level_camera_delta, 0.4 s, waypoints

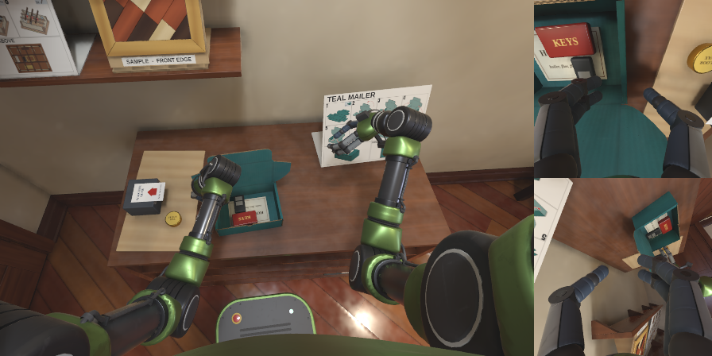R 215 655 503, -62 78 12, -35 -13 -93, 40, tips 0 -29 146, 12 28 147, -12 28 147. L -189 843 392, 0 100 10, -100 0 -2, 58, tips 0 38 145, 12 -37 147, -12 -36 147. Base. Camera 956, 0 87 49, 100 0 0

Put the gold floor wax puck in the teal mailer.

R499500500500500500499t500501500i500500500m500500500 L340519461489484500501t500500500i500500500m500500500 B500500500
